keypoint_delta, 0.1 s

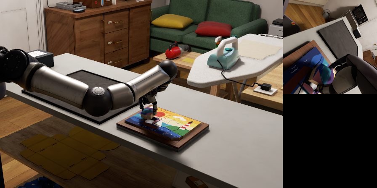R 46 617 1289, 14 99 3, -76 9 65, 27, tips 12 12 104, 12 66 105, 6 38 53, -9 36 47. Base. Camera 1522, 1 39 92, 100 -3 0

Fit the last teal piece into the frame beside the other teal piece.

R503506497490501510513498489t500512498i501487498m500500501r500500501 B500500500
